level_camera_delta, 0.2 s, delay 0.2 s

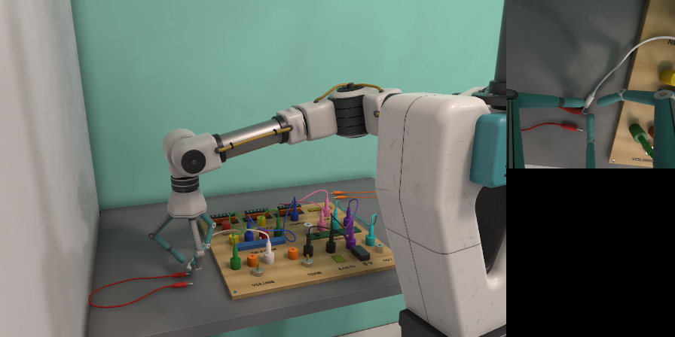R -146 517 817, 1 100 -1, 100 -1 -8, 25, tips 0 -19 167, 16 9 167, -17 10 168. Base. Camera 516, 0 31 95, 100 1 0

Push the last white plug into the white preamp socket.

R501521501500500500499t500499500i500500500m500501501 B500500500
